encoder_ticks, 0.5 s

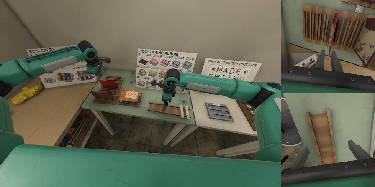R joints 78 39 -88 115 -102 89 -6, 501 -129 871, 2 0 -100, 99 -12 2, 110. L joints 89 54 -89 100 77 -86 133, 641 328 954, 21 9 -97, -98 7 -20, 18. Torso joints 602. Camera 133 5 1388, 64 4 -77, 6 -100 0
2931,2489,1045,3359,884,3055,1974,110,3064,2660,1030,3185,2925,1075,3563,18,602

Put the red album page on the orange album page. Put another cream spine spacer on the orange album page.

2904,2691,1046,3443,869,3024,1867,110,3062,2662,1018,3193,2913,1073,3586,18,602
